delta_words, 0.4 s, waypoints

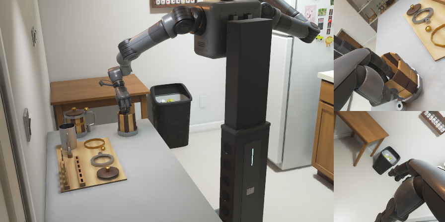R 530 261 2215, 0 100 0, -49 0 87, 96, tips 17 -13 122, 29 106 123, 6 107 125, -18 107 121. L -263 666 1852, 4 100 -5, -51 6 86, 21, tips 17 -28 123, 25 -66 125, 6 -65 124, -13 -40 66. Base. Camera 1603, -1 34 94, 100 3 0

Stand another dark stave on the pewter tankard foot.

R right 0 L left 1 up 44 near 17 cw 5 tipleft 1 close 1t500500500i500500500m500500500r500500500 B500500500
